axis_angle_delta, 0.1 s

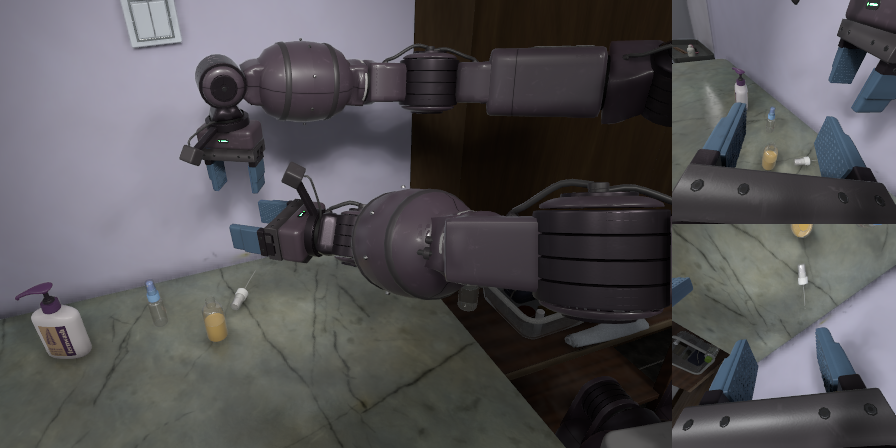R 821 -370 286, -1 -3 -100, 93 -37 0, 60. L 798 -244 270, 85 -52 -6, -53 -85 -2, 70. Camera 750 436 664, -10 -85 -51, -99 15 -5

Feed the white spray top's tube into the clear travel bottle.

right position: 0.1 0.1 0.0; rotation: -0.17 -0.44 0.88 0.2
left position: 0.0 0.1 -0.1; rotation: -0.39 0.89 0.21 0.3
